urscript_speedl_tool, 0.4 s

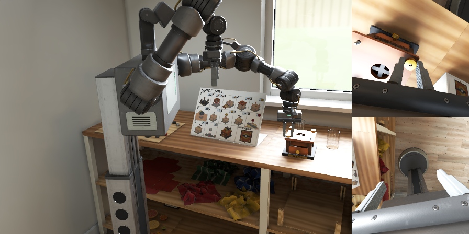R 139 287 1262, 0 100 0, -18 0 -98, 110. L 522 643 1501, 0 100 0, -95 0 30, 25. Base. Camera 755, -2 33 95, 100 6 0

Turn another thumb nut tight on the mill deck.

speedl(in_tool([0.000, 0.000, 0.000, 0.00, 0.00, 0.00]), a=5) # right
rq_move(0) # right
speedl(in_tool([0.000, 0.000, 0.000, 0.00, 0.00, 0.55]), a=5) # left
rq_move(254) # left
set_base([0.000, 0.000, 0.000])
